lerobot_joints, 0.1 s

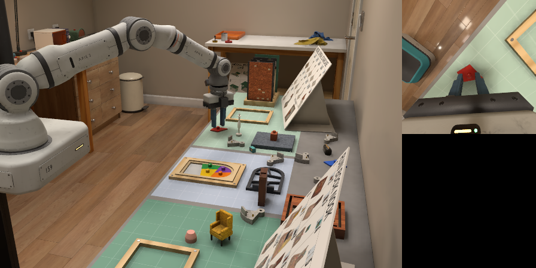R joints -54 69 50 0 61 -82, 488 588 28, 0 0 -100, 69 72 -1, 28. Torso joints 499. Base. Camera 848 -931 580, -25 90 -36, 96 27 0
{"j1.pos": -54.0, "j2.pos": 68.8, "j3.pos": 50.4, "j4.pos": 0.0, "j5.pos": 61.1, "j6.pos": -82.5, "grip.pos": 26, "t1.pos": 499.3, "forward.pos": 0.0, "left.pos": 0.0, "turn_left.pos": 0.0}

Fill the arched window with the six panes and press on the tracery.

{"j1.pos": -54.0, "j2.pos": 69.4, "j3.pos": 50.3, "j4.pos": 0.0, "j5.pos": 60.6, "j6.pos": -82.5, "grip.pos": 22, "t1.pos": 499.4, "forward.pos": 0.0, "left.pos": 0.0, "turn_left.pos": 0.0}
